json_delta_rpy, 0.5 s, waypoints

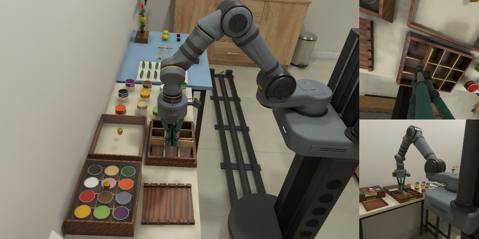R 546 91 61, -5 -3 -100, 87 -49 -3, 9. Base. Camera 568 940 802, -4 -80 -60, -100 -1 7

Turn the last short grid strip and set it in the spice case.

{"arm": {"position": {"x": -0.7, "y": -0.2, "z": -8.6}, "rotation": {"roll": 0.1, "pitch": 0.1, "yaw": 0.0}, "grip": 0.00}, "base": {"forward": 0.0, "left": 0.4, "turn_left": 0.0}}
